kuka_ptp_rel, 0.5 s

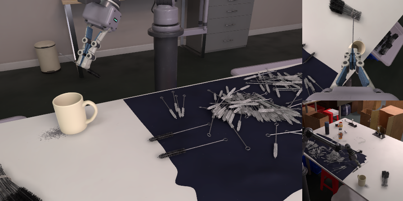R joints 37 28 126 -18 61 11, 433 -413 953, 22 -52 -83, -71 -67 23, 0. Camera 1014 -448 1150, -82 29 -50, 35 94 -3

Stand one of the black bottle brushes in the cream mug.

PTP_REL {A1 -0.12, A2 2.32, A3 4.75, A4 -15.50, A5 -13.24, A6 16.20}
GRIP(0.0)
